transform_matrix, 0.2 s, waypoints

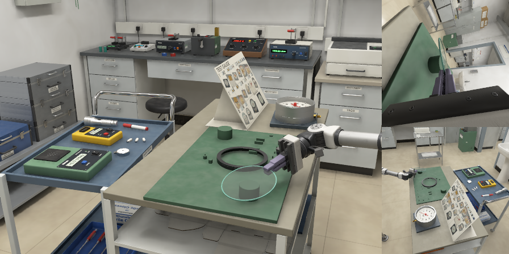R 741 422 81, 56 79 -26, 15 21 97, 2. Base. Camera 549 1543 632, 34 -87 -35, -93 -36 -2
matrix: -0.817 0.148 0.557 0.741 0.576 0.213 0.789 0.422 -0.002 0.966 -0.259 0.081; gripper: 0.002
base: 0.000 0.000 0.000

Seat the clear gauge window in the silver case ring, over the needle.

matrix: -0.817 0.126 0.562 0.741 0.576 0.174 0.798 0.422 0.003 0.977 -0.215 0.084; gripper: 0.000
